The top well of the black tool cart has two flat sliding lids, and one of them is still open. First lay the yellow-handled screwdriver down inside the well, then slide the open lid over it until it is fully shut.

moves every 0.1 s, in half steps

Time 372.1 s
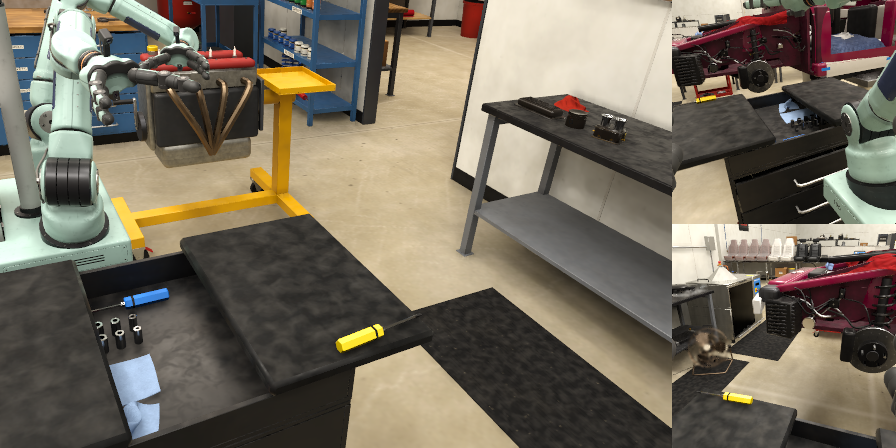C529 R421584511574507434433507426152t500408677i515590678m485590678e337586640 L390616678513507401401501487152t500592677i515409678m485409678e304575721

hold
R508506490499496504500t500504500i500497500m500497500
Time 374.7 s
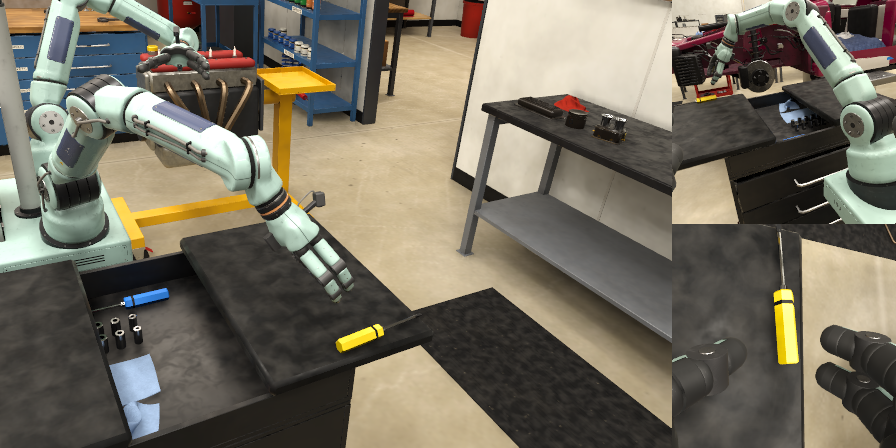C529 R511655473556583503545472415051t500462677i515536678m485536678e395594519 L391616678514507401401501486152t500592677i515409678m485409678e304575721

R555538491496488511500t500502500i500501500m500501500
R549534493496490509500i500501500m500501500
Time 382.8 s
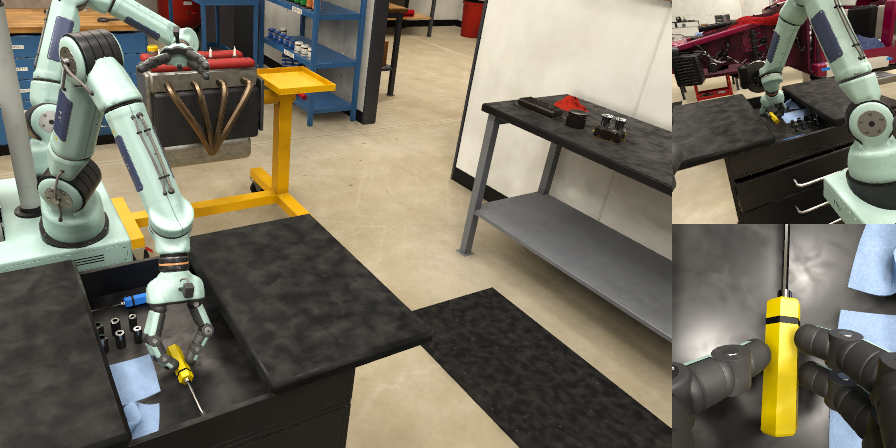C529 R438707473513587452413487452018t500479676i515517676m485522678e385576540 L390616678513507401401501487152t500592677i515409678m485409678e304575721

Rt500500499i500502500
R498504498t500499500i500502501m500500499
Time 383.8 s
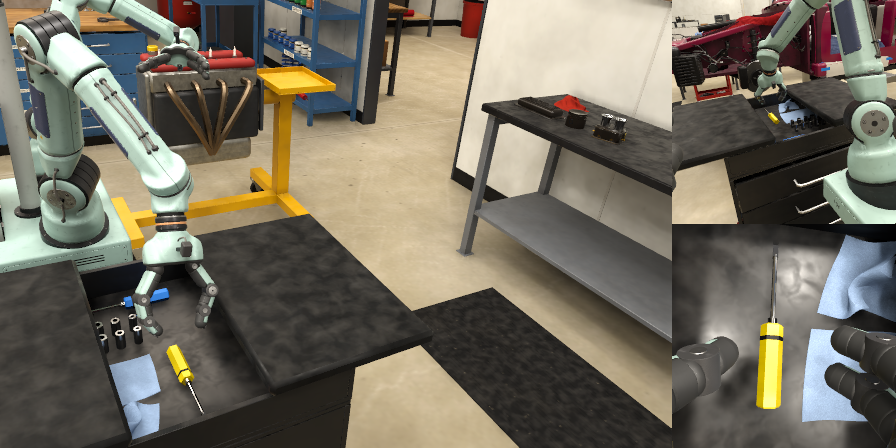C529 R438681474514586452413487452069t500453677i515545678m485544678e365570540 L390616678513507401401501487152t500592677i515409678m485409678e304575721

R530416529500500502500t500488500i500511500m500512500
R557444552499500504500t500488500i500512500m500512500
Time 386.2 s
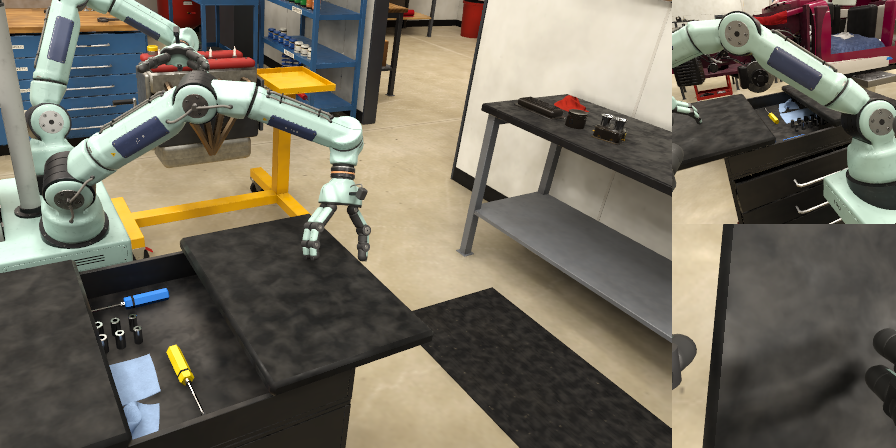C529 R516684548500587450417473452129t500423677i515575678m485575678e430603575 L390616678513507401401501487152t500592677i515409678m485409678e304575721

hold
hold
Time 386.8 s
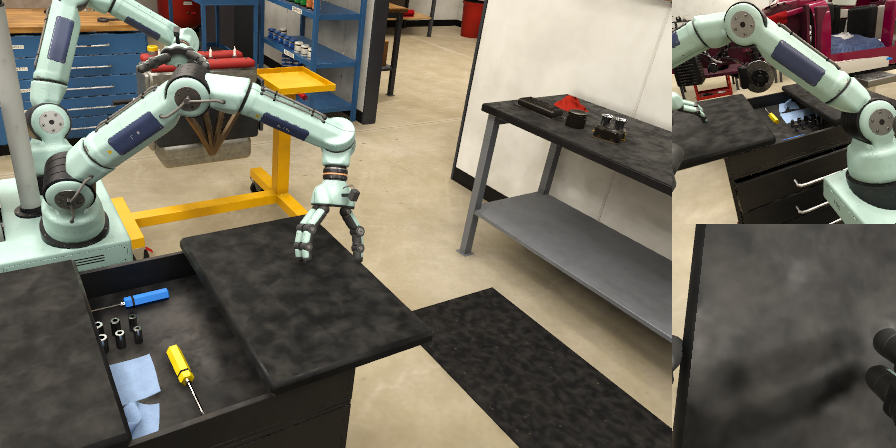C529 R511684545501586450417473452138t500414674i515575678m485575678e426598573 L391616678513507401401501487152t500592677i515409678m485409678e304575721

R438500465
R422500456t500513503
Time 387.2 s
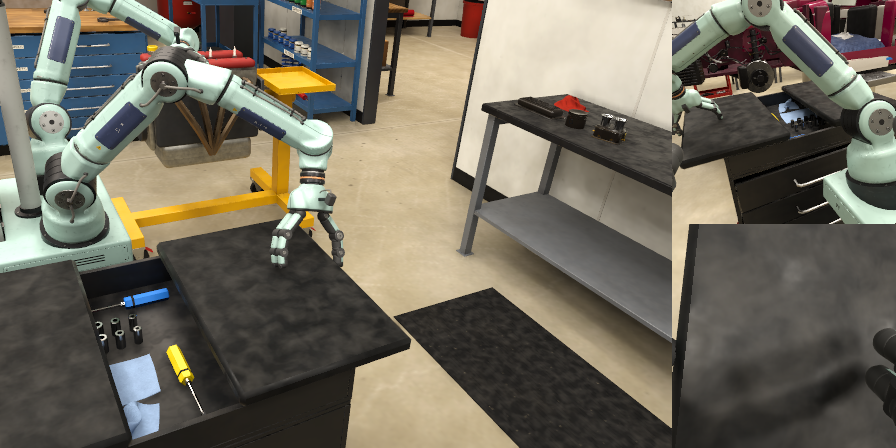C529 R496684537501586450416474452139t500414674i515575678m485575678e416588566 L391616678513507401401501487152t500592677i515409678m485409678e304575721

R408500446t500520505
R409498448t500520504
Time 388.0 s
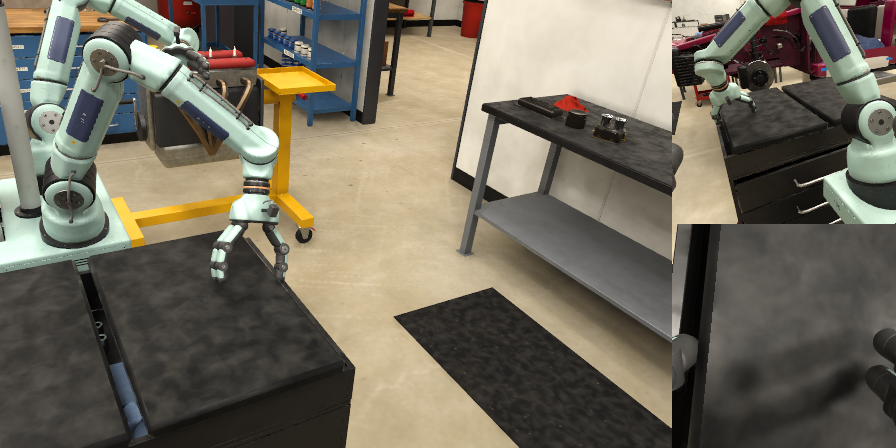C529 R467684520501587450417473452126t500427677i515575678m485575678e392575552 L391616678513507401401501487152t500592677i515409678m485409678e304575721

R466498482t500509501
R470498483
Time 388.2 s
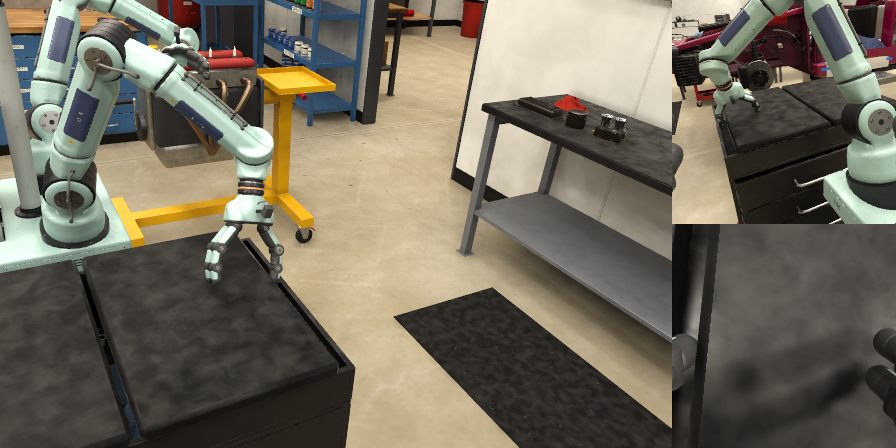C529 R465684519501586450417473452126t500426677i515575678m485575678e390574551 L391616678513507401401501487152t500592677i515409678m485409678e304575721

R472498483t500508501
R475498484
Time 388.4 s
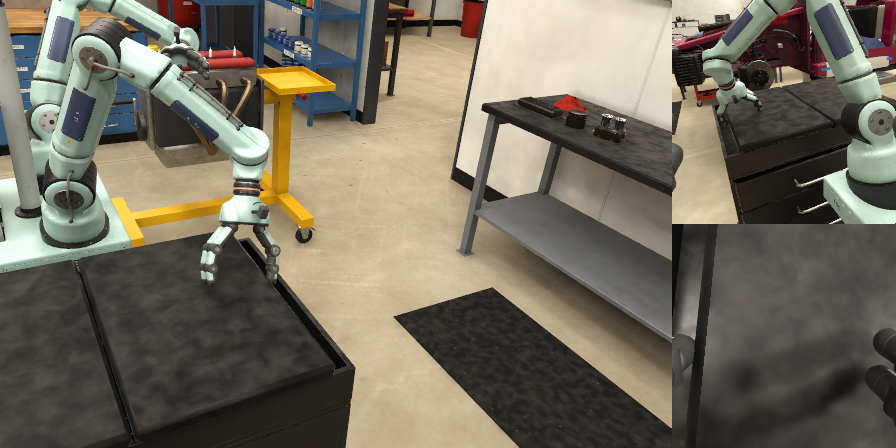C529 R462684517501587450417473452129t500423677i515575678m485575678e388574550 L391616678513507401401501487152t500592677i515409678m485409678e304575721

R480498490t500509501
hold
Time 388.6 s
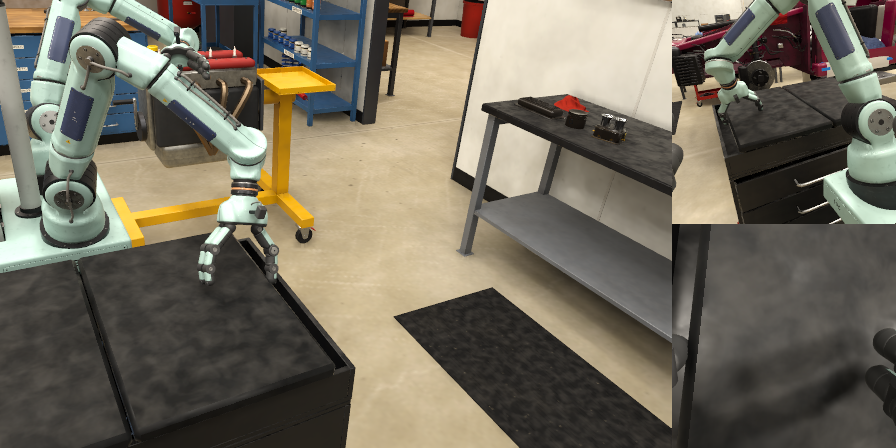C529 R461684517501587450417473452133t500420676i515575678m485575678e387573549 L391616678513507401401501487152t500592677i515409678m485409678e304575721

hold
Rt500515503
R493496497
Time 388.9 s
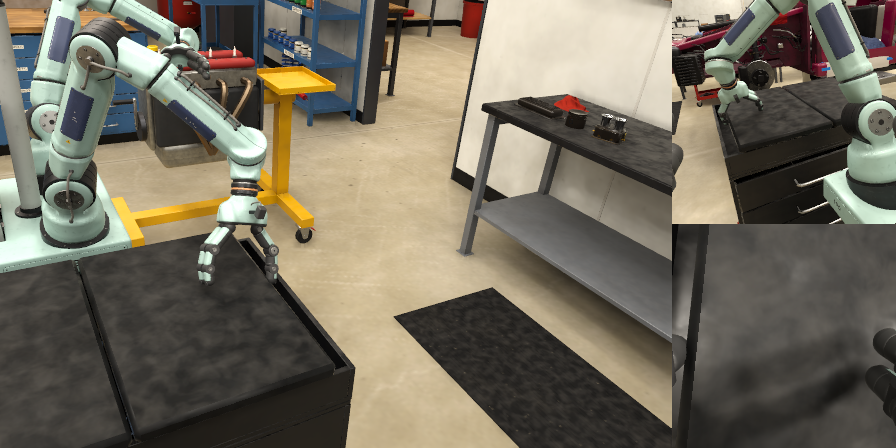C529 R461684517501587450416473452133t500420676i515575678m485575678e387573549 L391616678513507401401501487152t500592677i515409678m485409678e304575721

R505486507t500516503
R518470519t500517503
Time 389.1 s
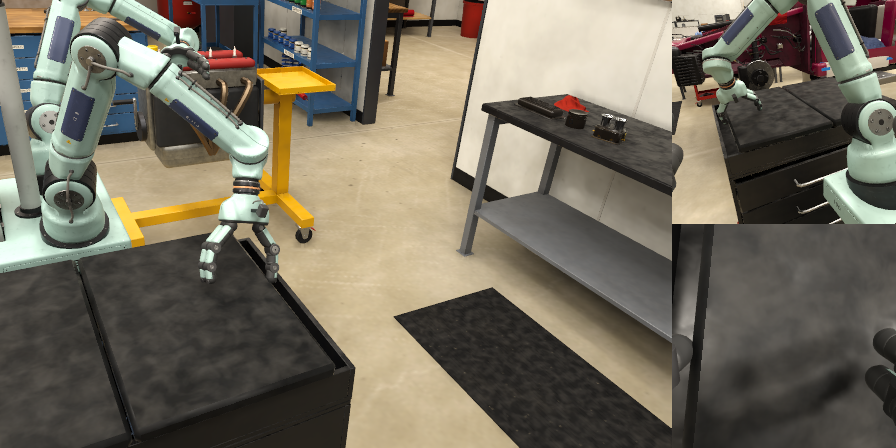C529 R462683517501587450416473452130t500422677i515575678m485575678e387574550 L391616678513507401401501487152t500592677i515409678m485409678e304575721

R506440523
R486418523t500509501
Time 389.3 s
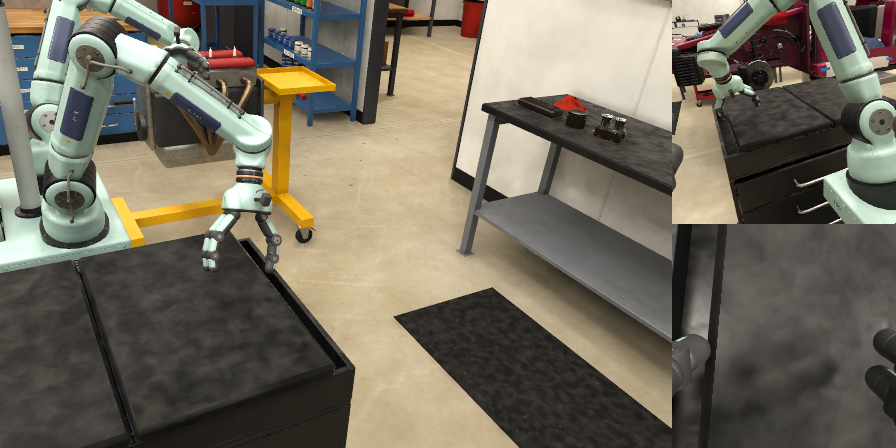C529 R463678520500586450417472452119t500433678i515575678m485575678e386573550 L391616678513507401401501487152t500592677i515409678m485409678e304575721

R472410522t500497500
R472414522t500489499
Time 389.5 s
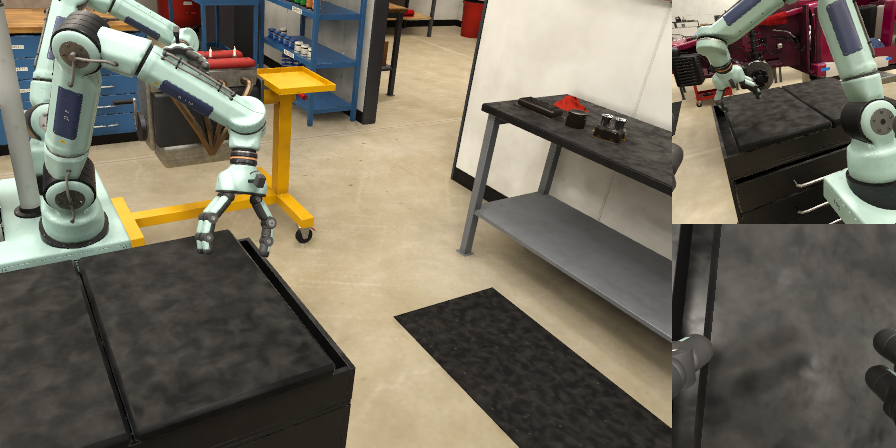C529 R459666522501587450417473452119t500433679i515575678m485575678e379571548 L390616678513507401401501487152t500592677i515409678m485409678e304575721

R479430520t500488498
R487448515
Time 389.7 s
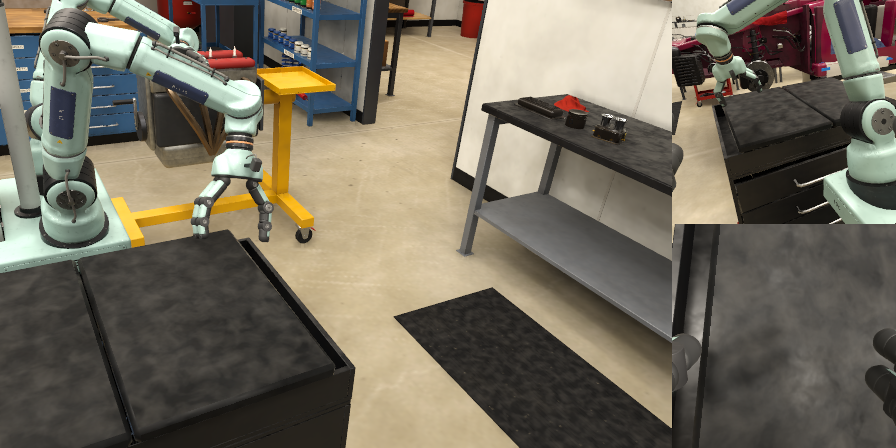C529 R457659525501587450417473452127t500425678i515575678m485575678e374570546 L390616678513507401401501487152t500592677i515409678m485409678e304575721

R493472507
R496490501
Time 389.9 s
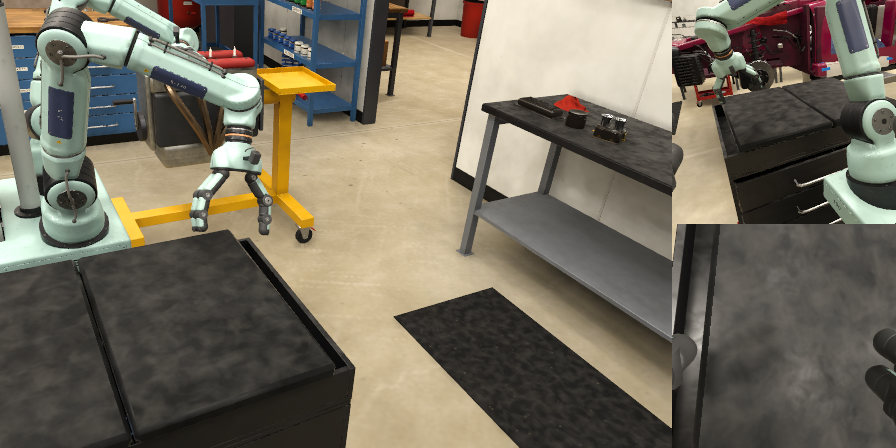C529 R457656525501587450417473452129t500424677i515575678m485575678e373570546 L390616678513507401401501487152t500592677i515409678m485409678e304575721

hold
hold
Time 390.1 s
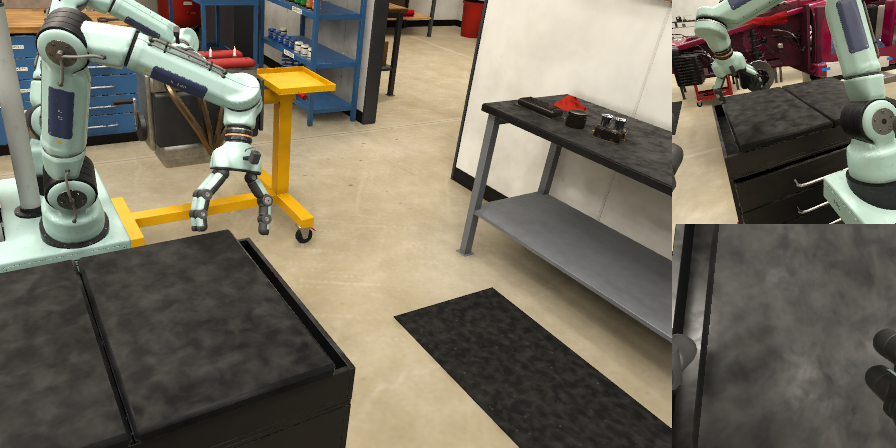C529 R457656525500586450417473452129t500424677i515575678m485575678e372570546 L390616678513507401401501487152t500592677i515409678m485409678e304575721

hold
hold
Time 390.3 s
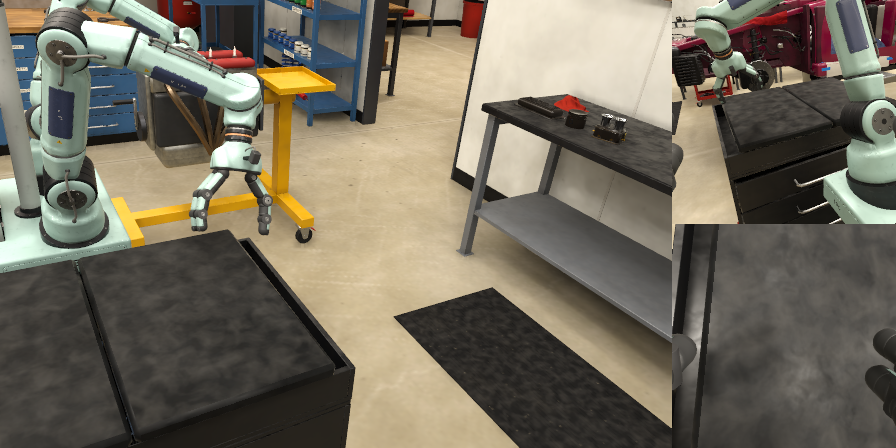C529 R457656525500586450417472452129t500424677i515575678m485575678e373570546 L390616678513507401401501487152t500592677i515409678m485409678e304575721

hold
hold
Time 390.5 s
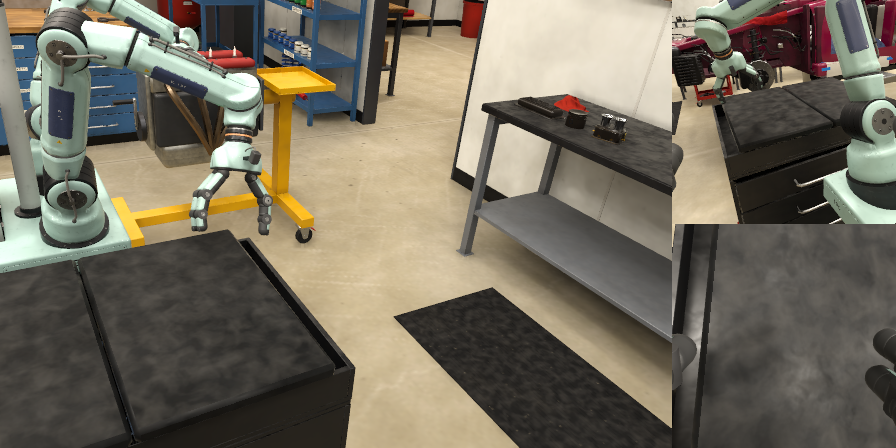C529 R457656525500586450417472452129t500424677i515575678m485575678e373570546 L390616678514507401401501487152t500592677i515409678m485409678e304575721

hold
hold
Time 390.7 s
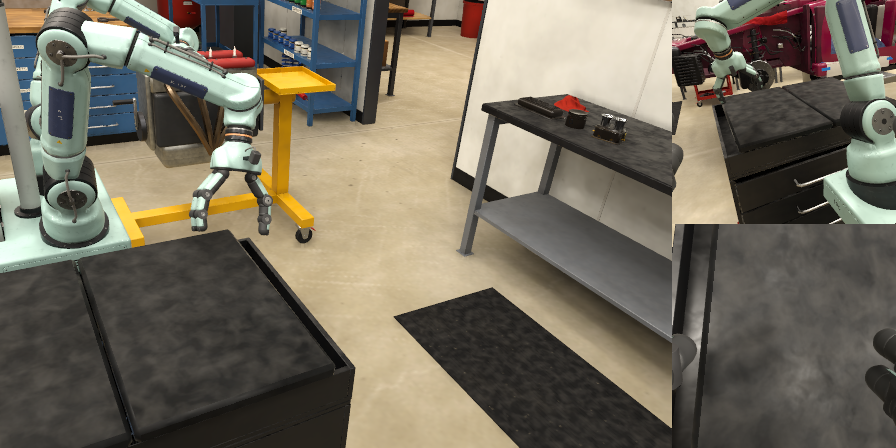C529 R457656525500586450417472452129t500424677i515575678m485575678e373570546 L390616678514507401401501487152t500592677i515409678m485409678e304575721

done
